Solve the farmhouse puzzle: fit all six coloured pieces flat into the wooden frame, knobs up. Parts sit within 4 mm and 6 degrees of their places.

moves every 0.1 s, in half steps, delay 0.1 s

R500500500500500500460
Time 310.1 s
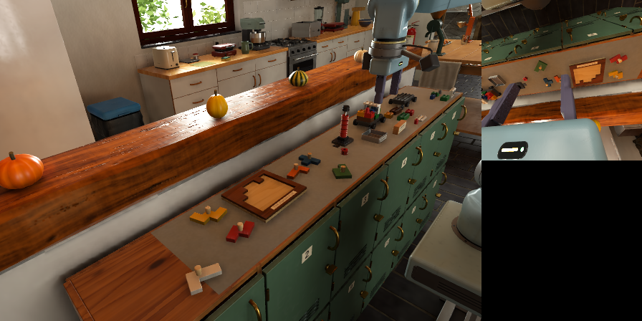C528 R573561414501600500428500430072e653507403

R500508508500500500460
R501520521500498500460
R501542543500492500466
R502566564500484500500
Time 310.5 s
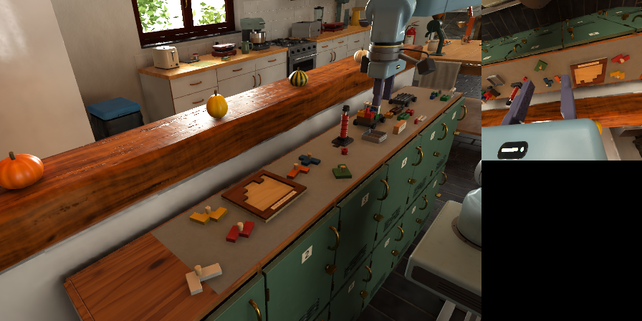C528 R573564417500600500429500429038e653507403

R504582578500480500500
R505590585500476500500
R504590584501476501500
R504592584501476501500
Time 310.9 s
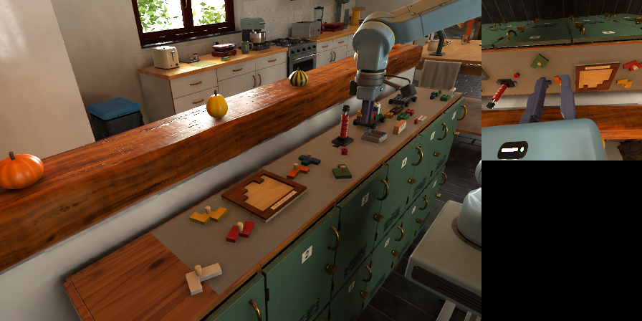C528 R574580432501600500440500420025e647507405

R503596582500474500500
R503598579500474500500
R503600577501474501500
R504604572501474501500
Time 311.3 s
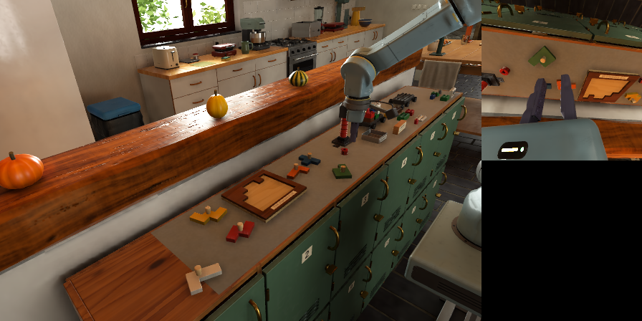C528 R575604452501600499458499409025e634509411

R502598558501480501500
R501590543501486501500
R500570527501490501500
R499546514
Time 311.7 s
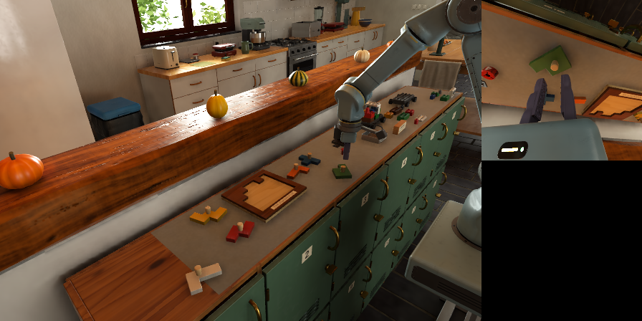C528 R576624463500600499472499404025e618515422

R500524503
hold
hold
hold
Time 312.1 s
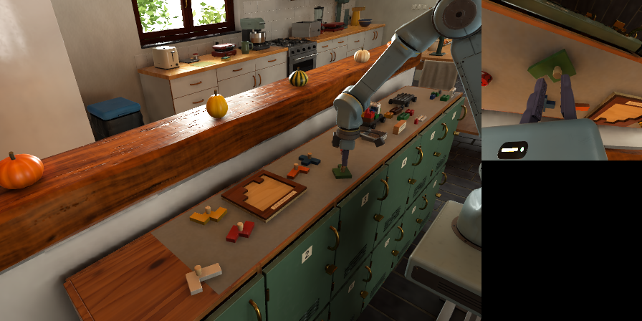C528 R576629464500600500473500404025e614518425

R497508500
R496516501
R497522500
R500526500
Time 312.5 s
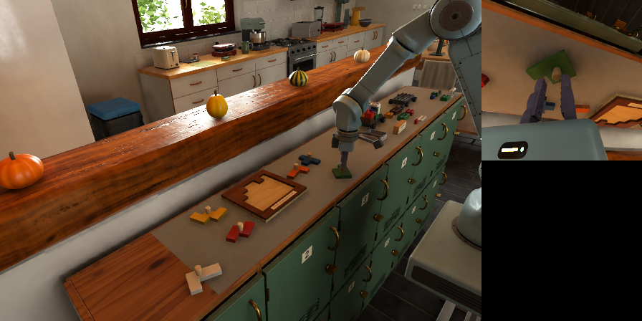C528 R575631464500600500473500404025e613518426

R500522500
R500516500
hold
R500502500
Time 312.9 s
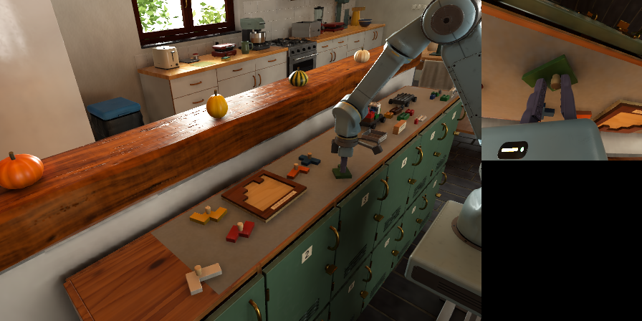C528 R575636464500600500473500404025e610520428

hold
hold
R500500500500500500487
hold
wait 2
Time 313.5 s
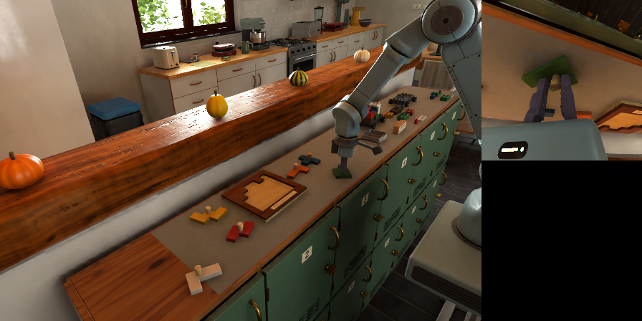C528 R575636464500600500473500404021e610520428

R500500500500500500496
hold
hold
R500484500
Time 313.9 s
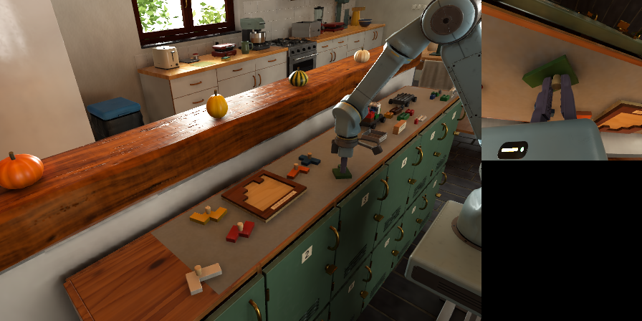C528 R575636464500600500473500404014e610520428

R497466500
R485446492500506500500
R465436486500512500500
R434446476500522500500
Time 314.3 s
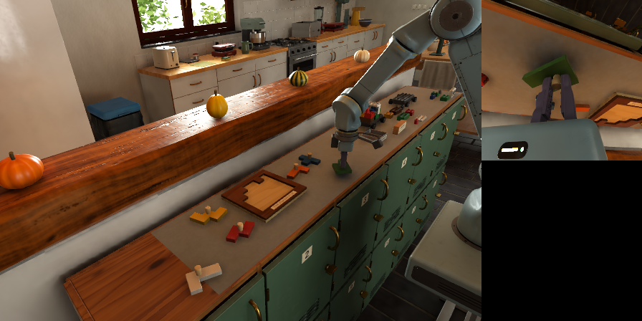C528 R574629464499600500471500404014e614518425

R408464466499532499500
R394484459499538499500e440524471
R391494459500540500500
R388500456500540500500
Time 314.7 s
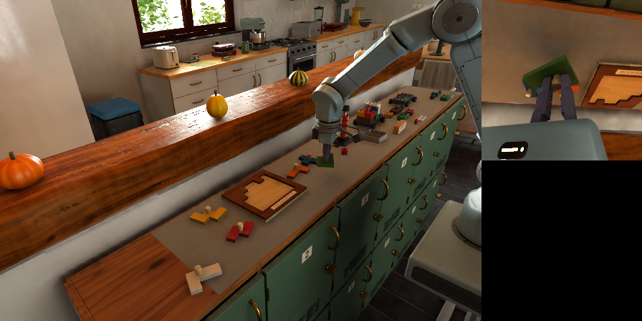C528 R556620457500600500450500413014e607520418

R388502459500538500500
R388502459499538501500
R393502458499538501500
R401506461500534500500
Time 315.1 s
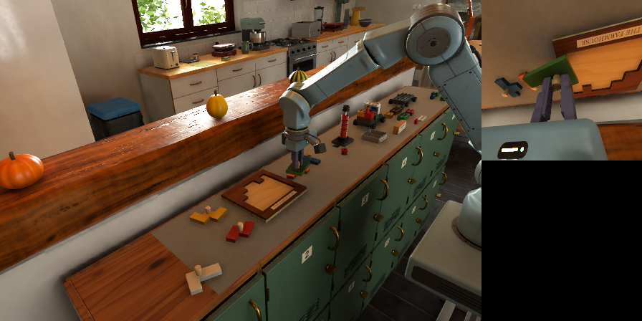C528 R531620448500600500427500432014e592528413

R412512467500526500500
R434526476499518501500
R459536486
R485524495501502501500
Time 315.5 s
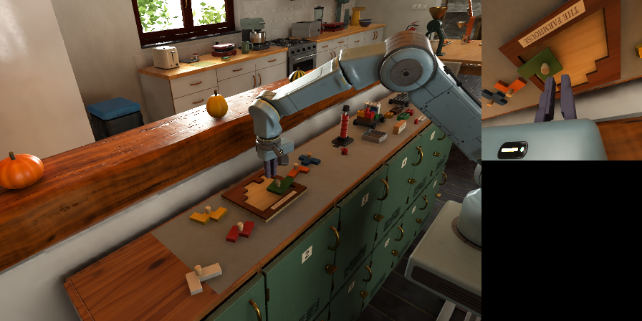C528 R512623441501600500414500448010e579540409

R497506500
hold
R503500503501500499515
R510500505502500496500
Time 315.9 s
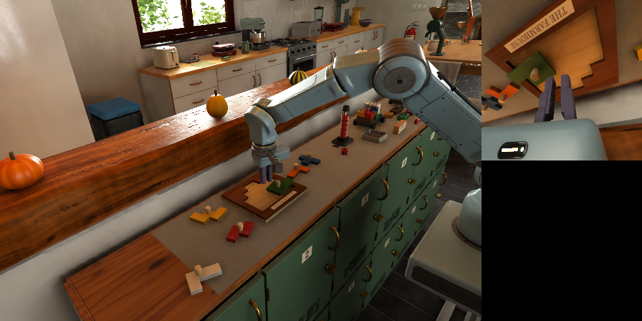C528 R509626440500600500414500449010e577542408

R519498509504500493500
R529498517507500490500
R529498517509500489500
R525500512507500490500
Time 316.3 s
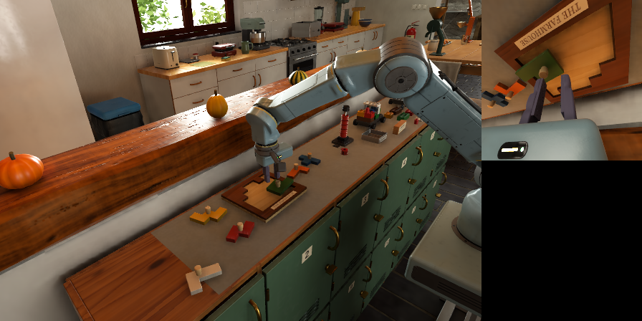C528 R513626442505600504414506450025e578541408

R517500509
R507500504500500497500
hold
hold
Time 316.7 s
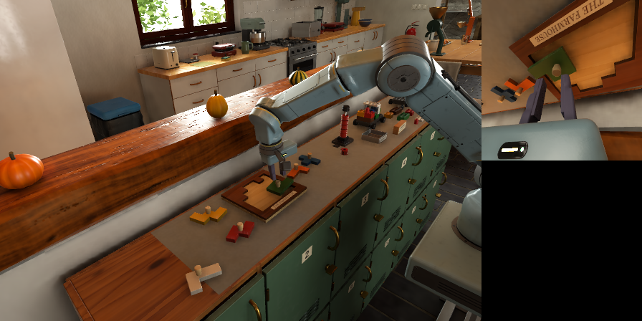C528 R517626444510599507414512450025e578541407

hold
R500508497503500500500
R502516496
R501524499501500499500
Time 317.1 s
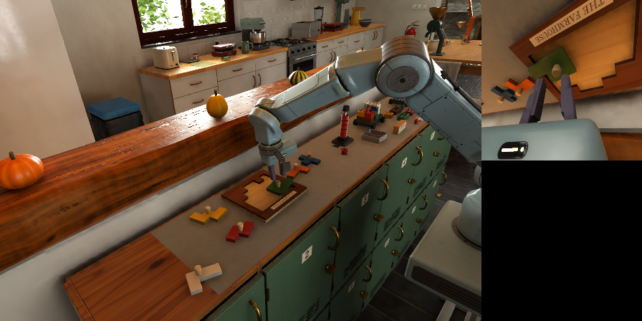C528 R517626444510599508414513450025e578541407

R503528503
R503524503
R503516500
hold
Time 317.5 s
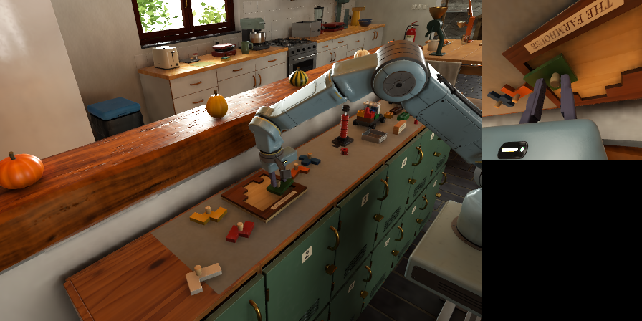C528 R518632444511599508414513450025e576543407

hold
hold
R500500500500500500486
hold
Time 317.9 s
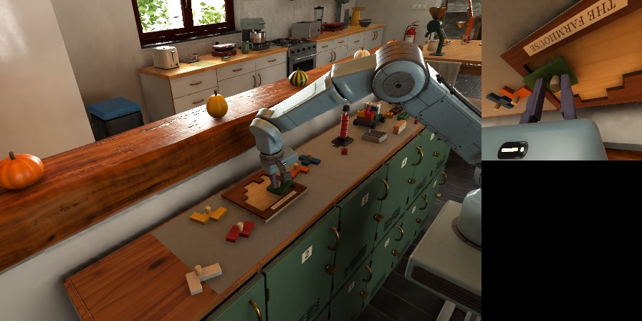C528 R518633444511599508414513450025e576543407

hold
hold
hold
hold
R500484500500500500496
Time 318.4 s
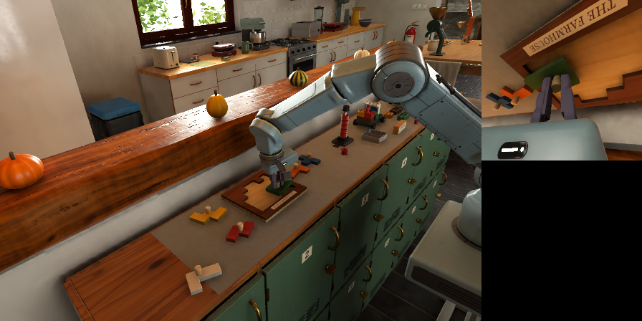C528 R518633444511599508414513450014e576543407

R496468498
R489450494497502506500
R482442489493506510500
R475458485491508511500
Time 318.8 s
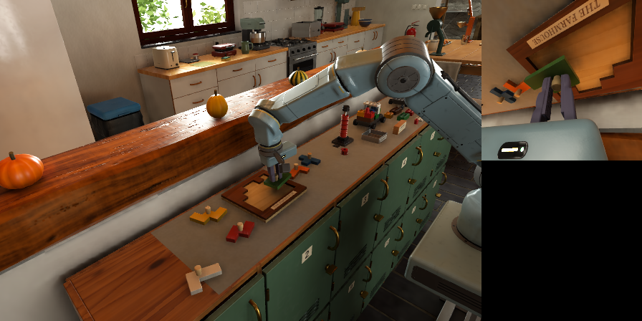C528 R516625443508599506413510451014e578541407

R465486483491508511500
R471520486494506508500
R483540491496504507500
R493540496
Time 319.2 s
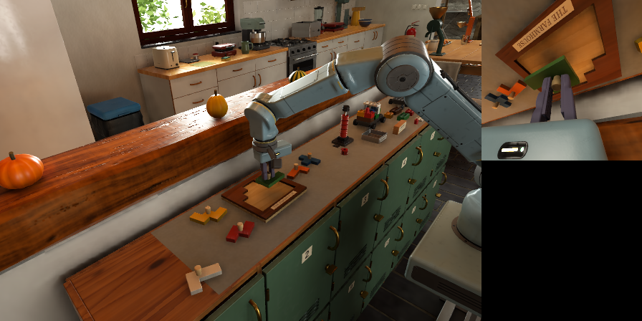C528 R510624440501600501411502455014e578541408

R499528501
R501514501
hold
hold
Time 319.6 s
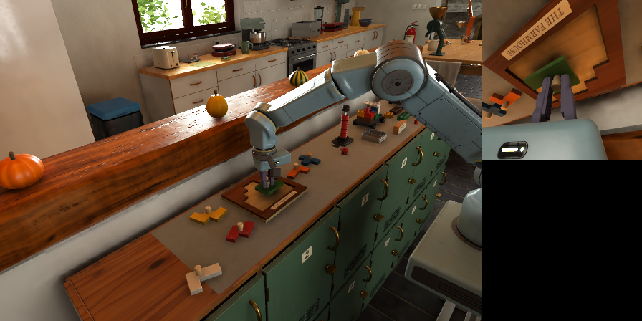C528 R510629440500600500410500456014e576543408

hold
R500500500
R500502500499502499500
R500504500497502497500
R500506500
R500506500
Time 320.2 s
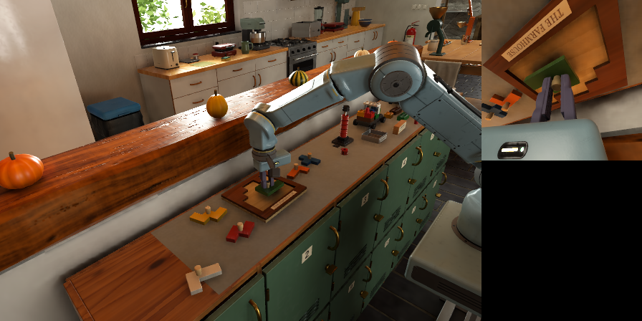C528 R510630440501600499410501456014e576543409

R500508500
R500510500
R500510500
R499510499
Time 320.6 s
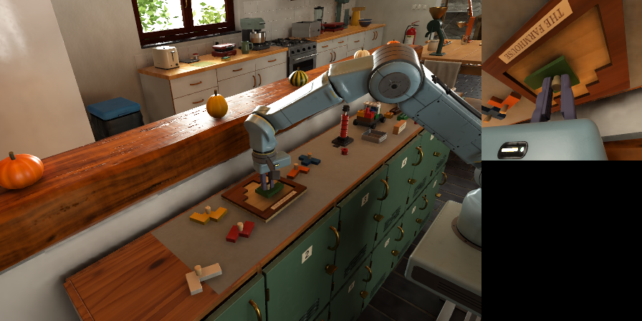C528 R510632440501600499410501456014e575544409

R499510499
R500506500
R500502500
hold
hold
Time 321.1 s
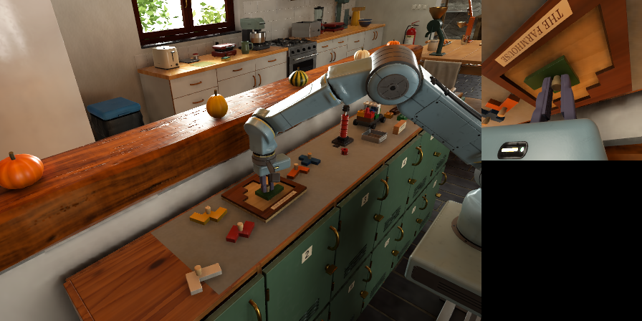C528 R510633440502600499410501456014e575545409

R500500500500500500511
hold
hold
hold
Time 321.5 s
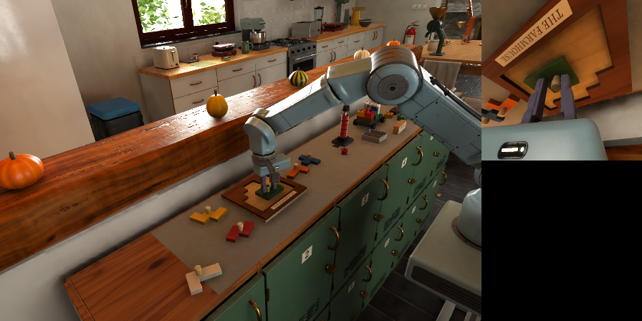C528 R510633440502600499410501456025e574545409

hold
hold
R499486501
R497470497500498500500
R491458484500492500500
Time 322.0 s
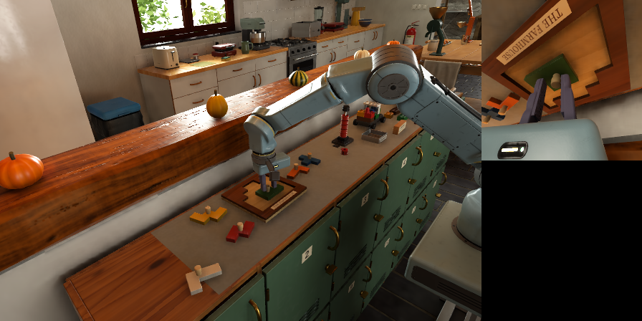C528 R509631440502600499410501456025e575545409

R483458467500482500500
R472468444501466501500
R463480422501450501500
R455490408501440501500
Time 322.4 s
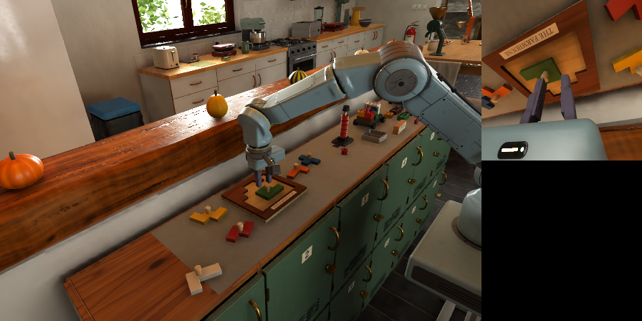C528 R505623430501600500420501439025e576543406

R451498403500434503500
R455502405499438501500
R462508418500446500500
R467514435501458501500
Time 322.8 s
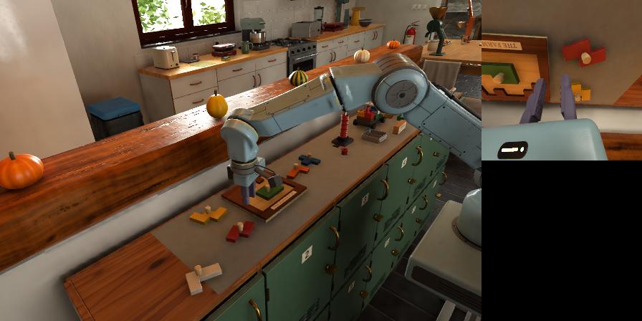C528 R495623410501600500457500410025e572547401

R474520445500468503500
R484522468499482501500
R492518486
R497512494
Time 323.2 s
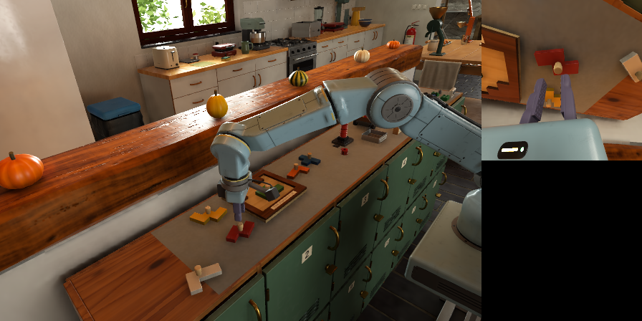C528 R490627400500600500476500403025e569553397

R500504497500500500500
hold
hold
R500508500
R501518501
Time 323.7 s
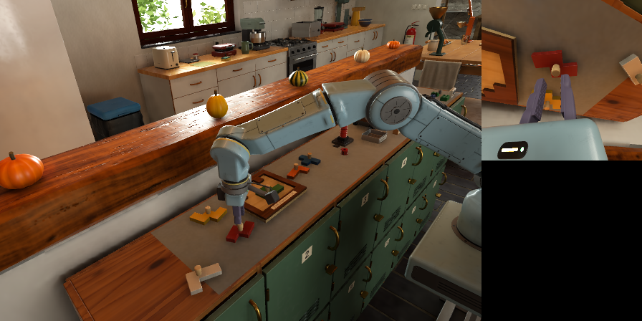C528 R490628399500600500476500403025e568554396

R503526500
R500530500
R499526499
R500518500e496508493
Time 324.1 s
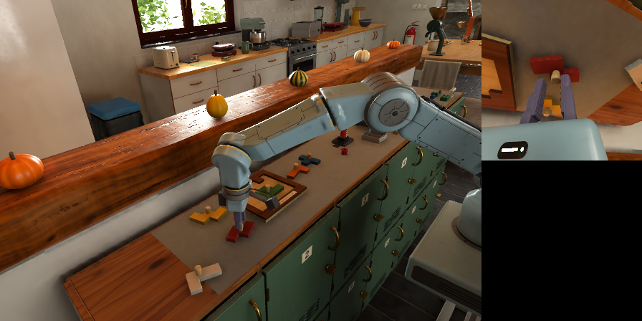C528 R490633399500600500476500403025e567556396

R501508501
R500502500
hold
hold
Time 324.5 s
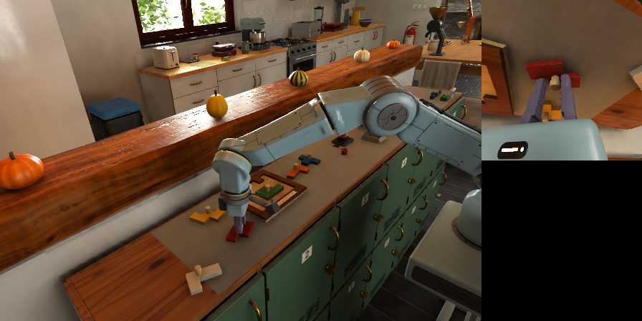C528 R490636399500600500476500403025e567557396

R500500500500500500487
hold
hold
hold
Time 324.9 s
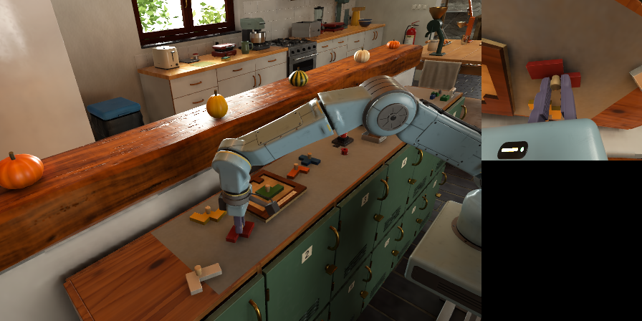C528 R490636399500600500476500403014e566557396

R500500500500500500496
hold
R500500500500500500496
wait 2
R500484500
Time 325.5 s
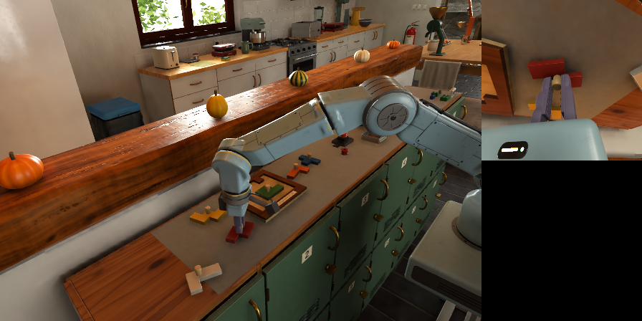C528 R490636399500600500476500403014e566557396

R501466501
R504446513500504500500
R507438531500510500500
R515444563500516500500
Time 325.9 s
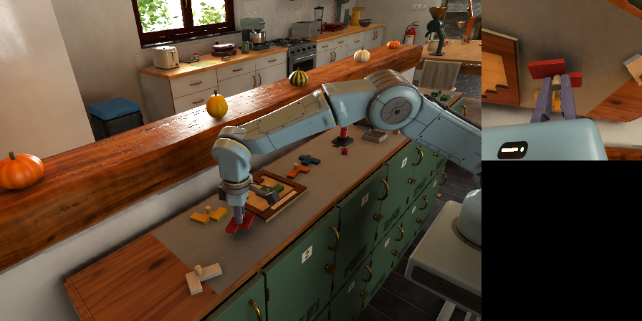C528 R490627401500600500474500403014e568554396

R521460587500522500500
R525478603500524500500
R526492607500524500500
R529498610500526500500
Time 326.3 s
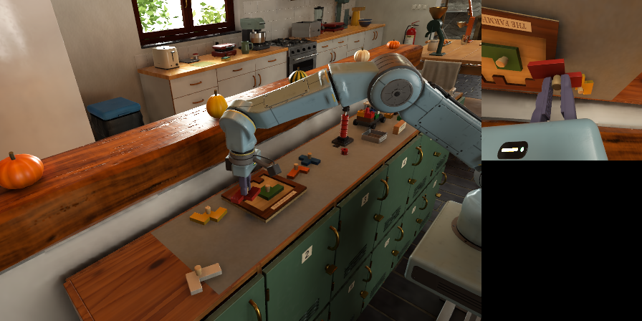C528 R495620421500600500458500409014e572548404

R527502606500524500500
R525506600500522500500
R521514590501520499500
R515528563501512499500
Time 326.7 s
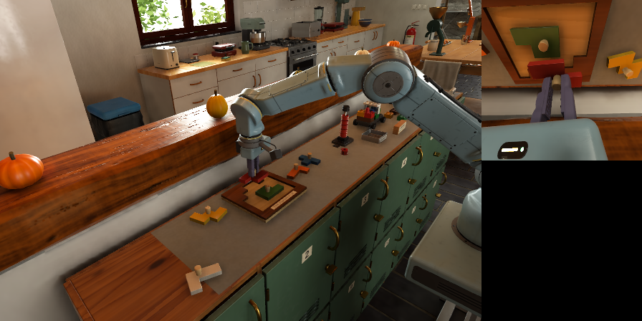C528 R501621444500600500443500418014e574546415

R507538534500504500500
R504536516
R501526504
R501512499
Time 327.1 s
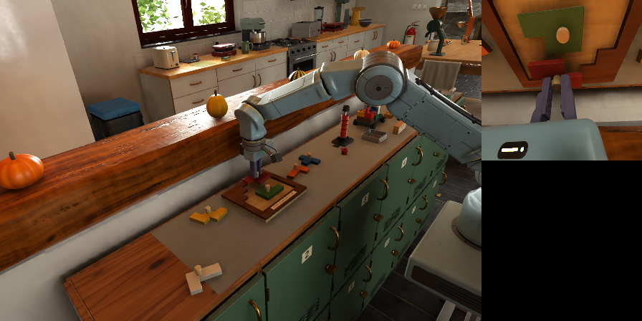C528 R503628451500600500440500420014e573549420

hold
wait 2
R497500500
R497502500
R500506500
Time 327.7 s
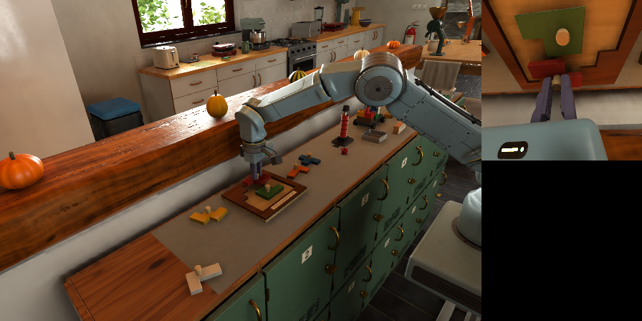C528 R503629451500600500440500420014e573550420

R501508499
R500510500
R500510500
R500510500
